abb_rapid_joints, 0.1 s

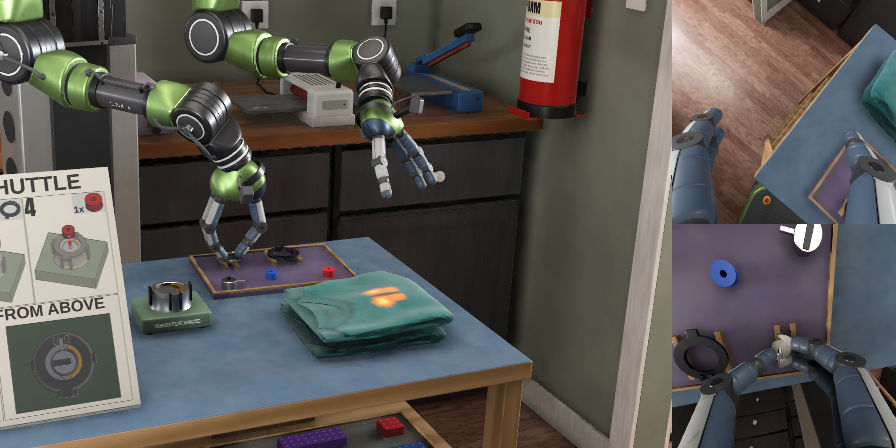R joints -29 5 80 26 -62 128, 454 26 893, -3 -10 -99, -28 -95 10, 15, tips 0 -16 146, 12 16 147, -12 16 147. L joints 23 -5 99 50 -70 70, 545 320 983, 53 11 -84, 36 -93 10, 126, tips 0 75 145, 12 -74 147, -12 -74 147. Torso joints 814. Base. Camera 1860 -840 1497, -75 58 -32, 60 80 3
T_ROB_R: MoveAbsJ [-29.3,5.4,80.3,26.2,-62.5,128.2], vmax, fine, tool0;
T_ROB_R: g_MoveTo 14.6;
T_ROB_R: Set_thumb [0.0,-16.1,145.7];
T_ROB_R: Set_index [11.5,15.8,146.9];
T_ROB_R: Set_middle [-11.5,15.5,147.0];
T_ROB_L: MoveAbsJ [23.5,-5.0,98.9,50.0,-70.0,69.7], vmax, fine, tool0;
T_ROB_L: g_MoveTo 126.1;
T_ROB_L: Set_thumb [0.0,75.2,145.4];
T_ROB_L: Set_index [11.5,-74.1,146.5];
T_ROB_L: Set_middle [-11.5,-74.1,146.5];
Set_torso [814.3];
Set_base [0.0,0.0,0.0];

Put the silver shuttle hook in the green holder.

T_ROB_R: MoveAbsJ [-29.2,5.2,81.7,26.0,-63.5,128.7], vmax, fine, tool0;
T_ROB_R: g_MoveTo 0.0;
T_ROB_R: Set_thumb [0.0,-10.2,143.3];
T_ROB_R: Set_index [11.5,10.4,144.6];
T_ROB_R: Set_middle [-11.5,10.2,144.6];
T_ROB_L: MoveAbsJ [23.5,-5.0,98.9,50.0,-70.1,69.7], vmax, fine, tool0;
